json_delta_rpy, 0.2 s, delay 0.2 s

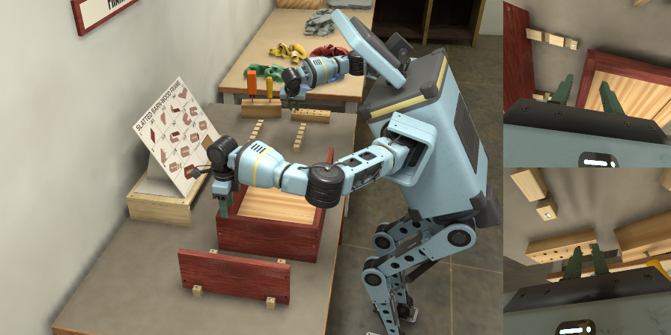R 603 -355 87, 8 -46 -88, 98 17 -1, 20. L 518 534 174, 1 0 -100, 17 -99 0, 50. Base. Camera -59 1610 1117, 35 -76 -55, -92 -39 -3

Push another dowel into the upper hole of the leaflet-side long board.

{"right": {"position": {"x": 0.4, "y": -0.2, "z": 0.0}, "rotation": {"roll": -0.2, "pitch": 0.1, "yaw": -0.2}}}
